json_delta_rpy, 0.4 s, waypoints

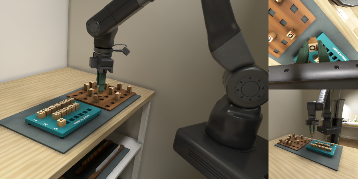R 456 270 113, 0 0 -100, -99 12 0, 19. Base. Camera -258 613 403, 77 -54 -34, -53 -84 13

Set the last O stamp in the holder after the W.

{"arm": {"position": {"x": -60.0, "y": 103.4, "z": -2.4}, "rotation": {"roll": 0.2, "pitch": 0.1, "yaw": 27.0}, "grip": 0.00}}
